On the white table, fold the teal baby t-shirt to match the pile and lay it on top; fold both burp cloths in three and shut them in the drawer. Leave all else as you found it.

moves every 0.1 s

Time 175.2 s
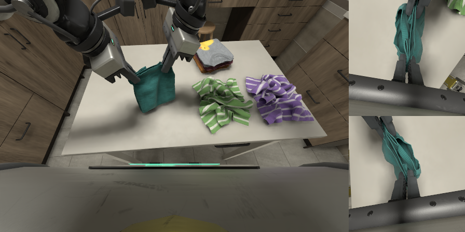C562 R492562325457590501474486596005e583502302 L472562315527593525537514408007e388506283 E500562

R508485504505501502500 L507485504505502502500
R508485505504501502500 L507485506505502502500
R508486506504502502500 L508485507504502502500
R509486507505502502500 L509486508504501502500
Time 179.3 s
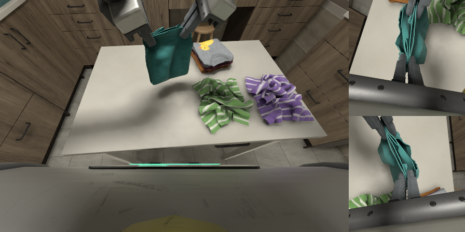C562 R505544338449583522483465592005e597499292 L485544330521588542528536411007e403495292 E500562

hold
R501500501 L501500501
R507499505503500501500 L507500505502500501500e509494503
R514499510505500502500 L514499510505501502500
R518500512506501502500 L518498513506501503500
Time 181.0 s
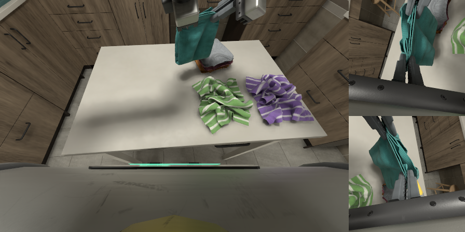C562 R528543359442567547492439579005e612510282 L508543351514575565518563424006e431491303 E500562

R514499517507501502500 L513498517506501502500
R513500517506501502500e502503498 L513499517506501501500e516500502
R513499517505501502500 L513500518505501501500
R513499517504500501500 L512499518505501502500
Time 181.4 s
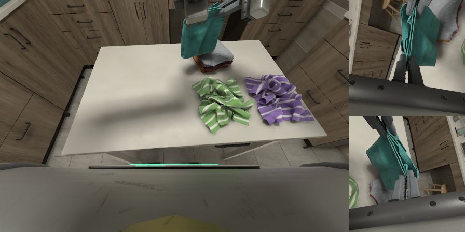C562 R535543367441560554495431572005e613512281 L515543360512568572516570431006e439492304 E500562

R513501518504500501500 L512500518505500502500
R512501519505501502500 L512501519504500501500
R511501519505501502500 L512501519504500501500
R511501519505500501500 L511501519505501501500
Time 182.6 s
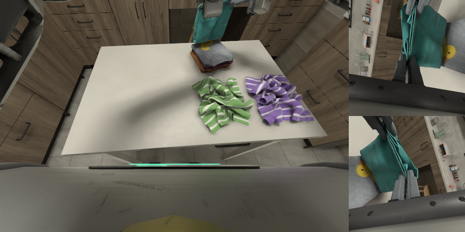C562 R550544393438546564501419558005e607524290 L529545386509555583510583445006e462504307 E500562

hold
L500499499
hold
hold
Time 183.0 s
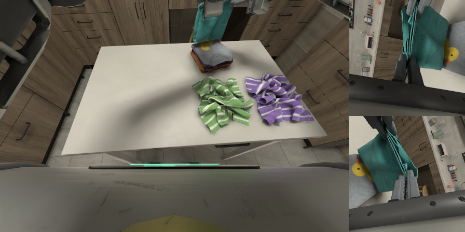C562 R551545395438544565502418557005e607525290 L530545388509553584509584446006e463505307 E500562

hold
hold
hold
hold
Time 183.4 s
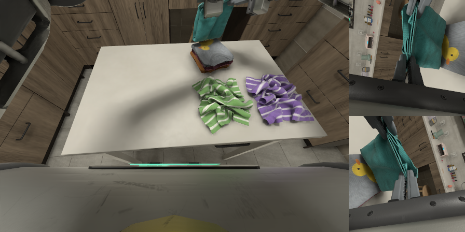C562 R551545395438544565502418557005e607525290 L530545388509553584509584446006e463505307 E500562

hold
hold
hold
hold
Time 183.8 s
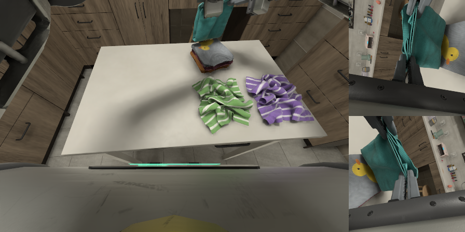C562 R551545395438544565502418557005e607525290 L530545388509553584509584446006e463505307 E500562

hold
hold
hold
hold
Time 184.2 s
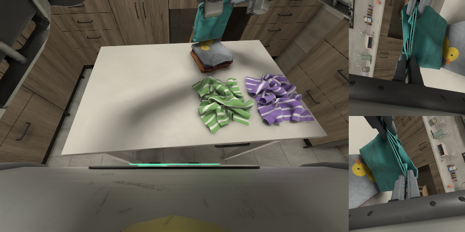C562 R551545395438544565502418557005e607525290 L530545388509553584509584446006e463505307 E500562

hold
hold
hold
hold
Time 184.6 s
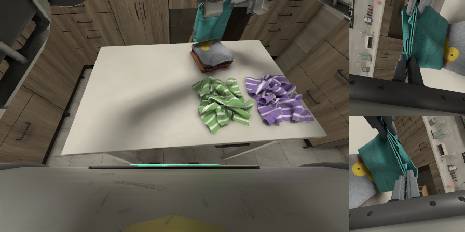C562 R551545395438544565502418557005e607525290 L530545388509553584509584446006e463505307 E500562

hold
hold
hold
hold
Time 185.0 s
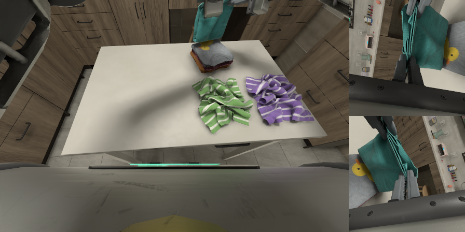C562 R551545395438544565502418557005e607525290 L530545388509553584509584446006e463505307 E500562

hold
hold
hold
hold
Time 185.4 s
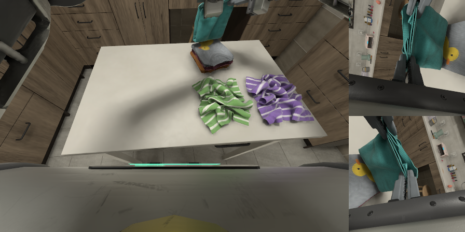C562 R551545395438544565502418557005e607525290 L530545388509553584509584446006e463505307 E500562

hold
hold
hold
hold
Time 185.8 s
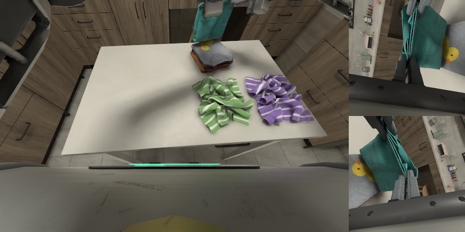C562 R551545395438544565502418557005e607525290 L530545388509553584509584446006e463505307 E500562

hold
hold
hold
hold
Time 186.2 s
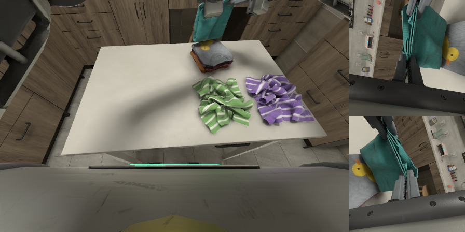C562 R551545395438544565502418557005e607525290 L530545388509553584509584446006e463505307 E500562

R498503503 L498504503
R496507506 L496508506
R496509506 L496510506
R497508503 L497508503
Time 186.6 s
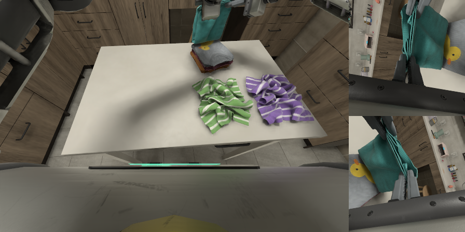C562 R550547396438544565502418557005e605526292 L529547390509553584509584446006e463507307 E500562

R499507501 L498507501
R499507500 L500506500
R501506496 L502505495
R503504490 L503504490
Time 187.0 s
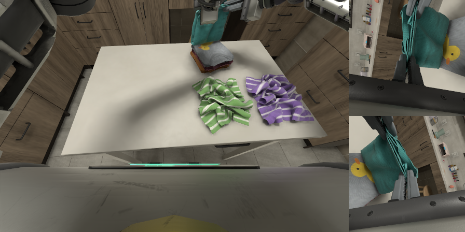C562 R549550396438544565502418557005e605528292 L529550389509553584509584446006e463508307 E500562

R506504485 L505504485
R506505482 L506504483
R506505482499499500500e513495487 L506505483499500499500
R505506483499499499500e511497487 L505506483
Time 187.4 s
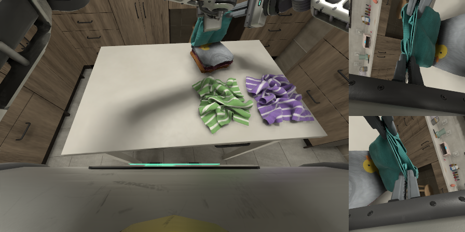C562 R551552390438544565502418557005e611527286 L531552383509553584510584446006e462506307 E500562

R505507484499500499500e510498489 L505508484499500500500
R506508485e510501487 L506509485498500500500
R506508485498500500500 L506510485
R505510485 L505509485498500499500
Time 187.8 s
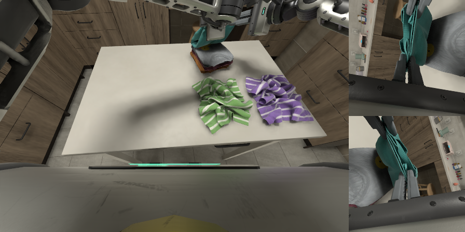C562 R554556382439546564501419559005e615527280 L533556376509555583510582444006e462506307 E500562

R504511486498500499500 L504511486498500499500
R504512487497500499500 L504512487497500499500
R504513488497500499500 L505513487
R504514489497500499500 L504513488497500499500
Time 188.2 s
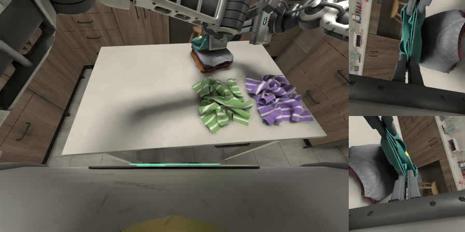C562 R556562376439550562500422562005e618528276 L535562370510558581511580441006e463508307 E500562

R504513490498500499500 L503514490497500499500
R503514491498500499500 L502514492497500499500
R502514493497500499500 L503514493497500500500
R502513494497500499500 L502512494497500499500e503503500
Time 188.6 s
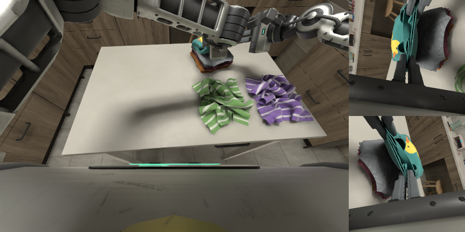C562 R557568372440553560499424565005e619529274 L537568366511562578512577438006e464510308 E500562

R502512494497500499500 L501512495497500499500
R502511495497500499500 L502512495497500499500
R502511496497500499500 L502512495
R502512496498500499500 L501512496498500499500
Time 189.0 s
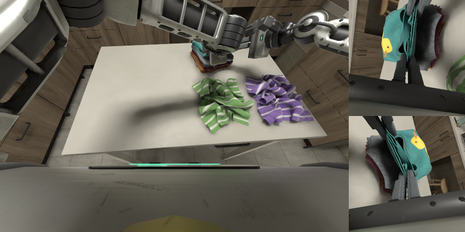C562 R558573370441556558498427569005e620530273 L537573363512564576514574435006e465512308 E500562

R501512497498500499500 L501512497497500499500
R500511498497500499500 L500510498497500499500
R500506499 L500506499
R500502500 L500502500
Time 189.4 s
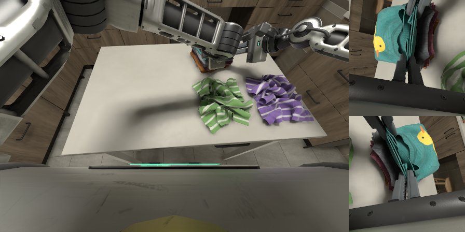C562 R558577369441559556497430571005e619530274 L537577362513567573514572432006e464514308 E500562

hold
hold
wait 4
R500501501 L499501502
R499503503 L499503503
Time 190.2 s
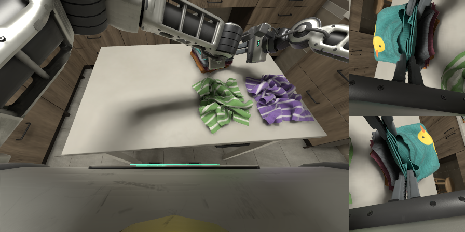C562 R558577369442559556497430571005e619531274 L537577363513567573514572432006e465515308 E500562

R499503504 L499503503
R499501503500500500510 L499502503500500500505
R499500503500500500504 L499500503
R500499503 L499498503500500500503
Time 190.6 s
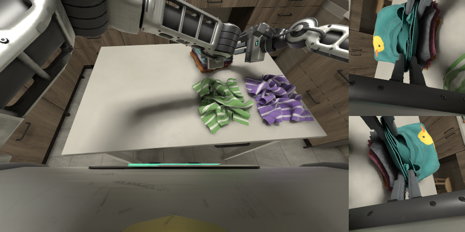C562 R558578371441559556497430571008e618531275 L537578364513567573514572432015e464515308 E500562

R500497503500500500507 L499497503
R500496503500500500514 L499496503500500500507
R500497503 L500497503
R500498502 L500498502
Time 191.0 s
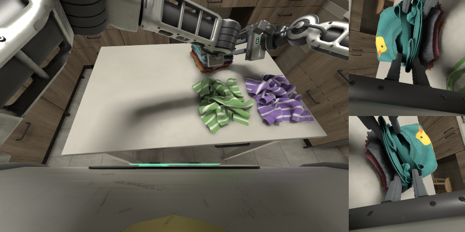C562 R558577372442559556497430571022e618531276 L537577365513567573514572432022e464515308 E500562

L500499501
R500499500 L500499500
R502497499 L500497498
R504495497 L499495496
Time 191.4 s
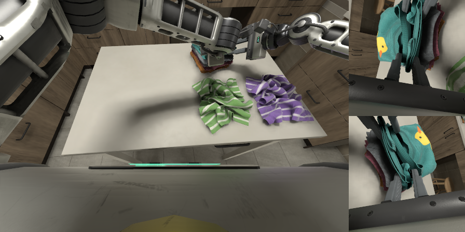C562 R558576372442559556497430571022e618531276 L537576365513567573514572432022e464514308 E500562

R507493495 L498492493
R510491493 L498489490
R512489490 L498487487
R512489489 L498487486
